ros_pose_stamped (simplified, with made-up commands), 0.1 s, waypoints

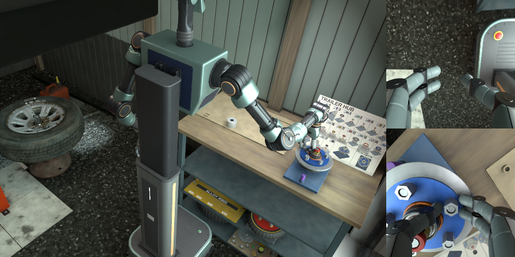R 470 -492 977, 0 0 -100, 58 82 0, 23, tips 0 -20 146, 12 20 147, -12 20 147. L 104 330 659, -2 12 -99, -8 -99 -12, 30, tips 0 24 145, 12 -23 147, -12 -23 147. Base. Camera -889 -730 2028, 64 45 -62, 61 -79 6
right_pose: {position: {x: 0.4704, y: -0.4919, z: 0.9771}, orientation: {x: -0.302, y: -0.953, z: 0.001, w: 0.002}}
right_gripper: {position: 0.0230}
right_thumb: {thumb_x: 0.0000, thumb_y: -0.0200, thumb_z: 0.1459}
right_index: {index_x: 0.0115, index_y: 0.0204, index_z: 0.1470}
right_middle: {middle_x: -0.0115, middle_y: 0.0199, middle_z: 0.1467}
left_pose: {position: {x: 0.1039, y: 0.3301, z: 0.6592}, orientation: {x: -0.997, y: 0.041, z: 0.011, w: 0.061}}
left_gripper: {position: 0.0295}
left_thumb: {thumb_x: 0.0000, thumb_y: 0.0240, thumb_z: 0.1454}
left_index: {index_x: 0.0115, index_y: -0.0227, index_z: 0.1467}
left_middle: {middle_x: -0.0115, middle_y: -0.0227, middle_z: 0.1467}
base: {forward: 0.0000, left: 0.0000, turn_left: 0.000}

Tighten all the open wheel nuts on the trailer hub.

right_pose: {position: {x: 0.4691, y: -0.4936, z: 0.9767}, orientation: {x: -0.305, y: -0.952, z: 0.001, w: 0.002}}
right_gripper: {position: 0.0114}
right_thumb: {thumb_x: 0.0000, thumb_y: -0.0145, thumb_z: 0.1459}
right_index: {index_x: 0.0115, index_y: 0.0139, index_z: 0.1470}
right_middle: {middle_x: -0.0115, middle_y: 0.0154, middle_z: 0.1467}
left_pose: {position: {x: 0.1035, y: 0.3305, z: 0.6591}, orientation: {x: -0.997, y: 0.044, z: 0.013, w: 0.064}}
left_gripper: {position: 0.0297}
left_thumb: {thumb_x: 0.0000, thumb_y: 0.0243, thumb_z: 0.1455}
left_index: {index_x: 0.0115, index_y: -0.0230, index_z: 0.1468}
left_middle: {middle_x: -0.0115, middle_y: -0.0230, middle_z: 0.1468}
base: {forward: 0.0001, left: 0.0002, turn_left: 0.000}
